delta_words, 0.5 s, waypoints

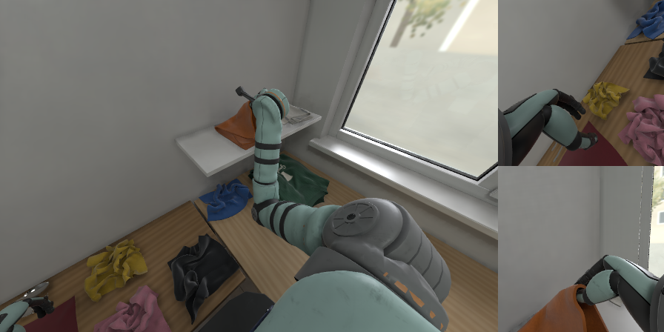R 12 217 594, -51 56 65, 57 -35 75, 1, tips 9 29 106, 14 43 105, 4 42 107. L -425 479 45, 0 100 0, 47 0 -88, 36, tips 13 -15 104, 17 -64 105, 3 -63 105. Base. Head -40 40. Camera 1533, 1 65 76, 100 -1 0

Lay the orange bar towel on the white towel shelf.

R left 27 down 2 near 16 tipnear 7 cw 7 tipleft 8t505524491i502488495m500490494 L right 0 open 1t500500500m500500500 B500500500 E501500
